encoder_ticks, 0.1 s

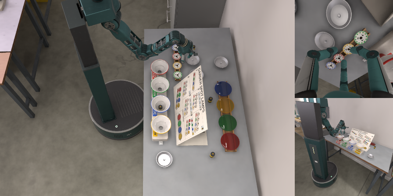R joints 27 24 114 12 -97 168, 492 -180 136, 4 -1 -100, -99 15 -5, 40, tips 0 -28 153, 24 14 153, -24 14 153. Torso joints 652. Base. Camera -110 -1200 1741, 14 45 -88, 94 -35 -3
2350,2323,3351,2181,942,3959,40,0,-28,153,24,14,153,-24,14,153,652,0,0,2048

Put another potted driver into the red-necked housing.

2272,2353,3256,2176,1000,3949,40,0,-28,152,24,14,153,-25,14,153,652,0,0,2048
